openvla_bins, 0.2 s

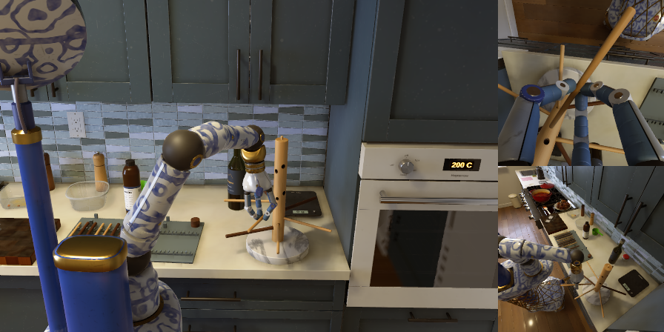R 36 153 1461, 11 94 32, -90 -4 44, 6, tips 0 -16 146, 5 5 145, -8 5 145. Base. Camera 906, 1 -92 -38

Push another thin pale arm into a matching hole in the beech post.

128 128 128 128 128 128 0 128 128 128 128 128 128 128 128 128 128 128 128
